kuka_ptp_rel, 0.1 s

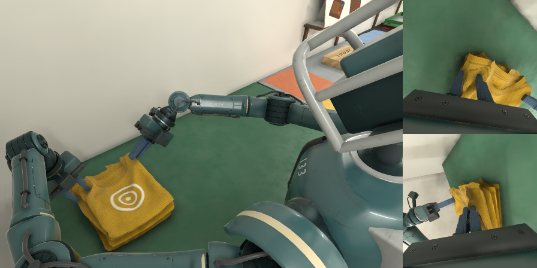R joints 78 0 -73 56 -79 54 49, 562 183 94, 7 79 -61, -5 -61 -79, 4. L joints 84 52 -78 66 99 -88 -154, 563 357 64, 6 -28 -96, 20 -94 29, 28. Torso joints 257. Base. Camera -24 410 638, 61 -50 -62, -65 -76 -1

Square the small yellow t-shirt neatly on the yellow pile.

R: PTP_REL {A1 -0.01, A2 -0.02, A3 0.01, A4 -0.06, A5 0.02, A6 0.01, A7 -0.05}
R: GRIP(1.3)
L: PTP_REL {A1 0.03, A2 0.03, A3 0.03, A4 0.06, A5 -0.02, A6 0.01, A7 0.28}
L: GRIP(20.7)
